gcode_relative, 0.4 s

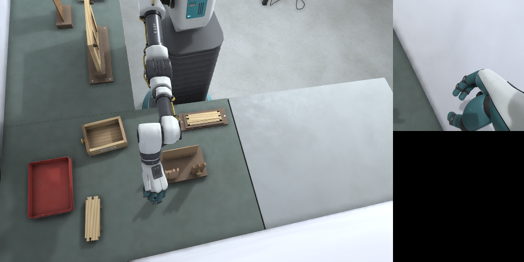R 759 -364 1124, 21 -39 -90, 96 27 11, 30, tips 15 24 124, 24 69 125, 6 70 125, -10 40 66, -21 39 60. Base. Camera 941 -370 2078, -35 22 -91, 29 95 11

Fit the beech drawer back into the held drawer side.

G91 G1 X-21.7 Y6.5 Z-31.8 A15.5 B3.5 C-2.0 S30.2
